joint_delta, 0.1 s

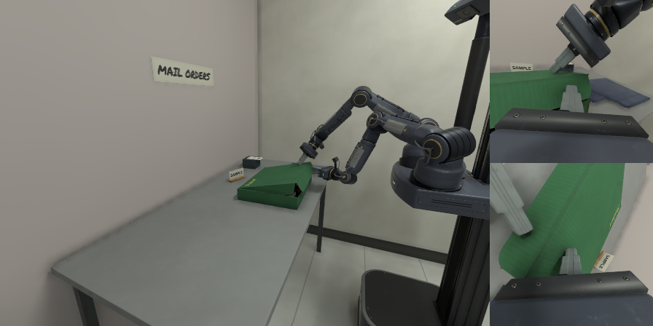R joints -18 63 -44 81 -94 -47 -24, 654 -148 141, 46 48 -75, 51 54 67, 0. L joints -54 98 -33 91 21 -75 17, 563 -146 117, 87 -49 0, -49 -87 0, 0. Torso joints 585. Base. Camera 348 1212 520, 44 -86 -27, -89 -45 -2

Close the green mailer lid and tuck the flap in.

R502503502500503501497500 L507514499485504491497504 B500500500
